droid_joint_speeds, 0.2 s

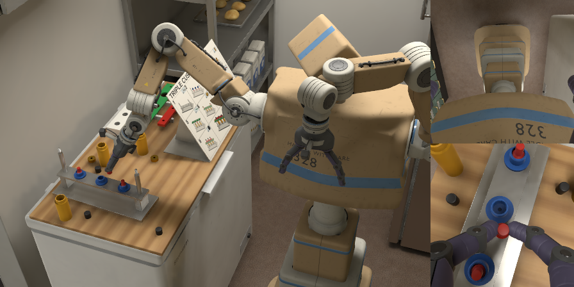R joints 19 131 -66 122 -34 -19 -94, 143 -710 157, 12 -53 -84, -97 -22 0, 6, tips 0 -11 145, 0 12 146. L joints 167 -14 -126 77 -28 83 -63, 284 -10 434, 0 0 -100, 0 -100 0, 126, tips 0 75 146, 0 -74 147. Torso joints 541. Base. Camera 1335 195 1390, -72 -31 -63, -36 93 -5

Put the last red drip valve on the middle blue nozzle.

[-0.01, 0.00, 0.02, -0.01, 0.01, 0.01, -0.02, 1.00, 0.000, 0.000, 0.000, 0.000, 0.000, 0.000, 0.00, 0.00, 0.00, 0.00, 0.00, 0.00, 0.00, 0.00, 0.000, 0.000, 0.000, 0.000, 0.000, 0.000, 0.000, 0.000, 0.000, 0.00]
